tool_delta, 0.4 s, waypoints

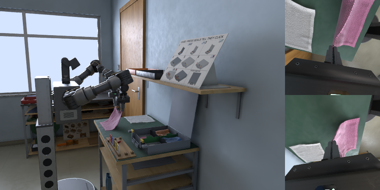R -167 428 1710, -6 98 20, -93 2 -38, 2. L -254 432 1917, 6 99 -9, -92 2 -39, 3. Base. Camera 1381, 0 17 99, 100 -1 0

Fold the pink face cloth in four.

R505456527511501499502 L497455529510500500503 B500500500
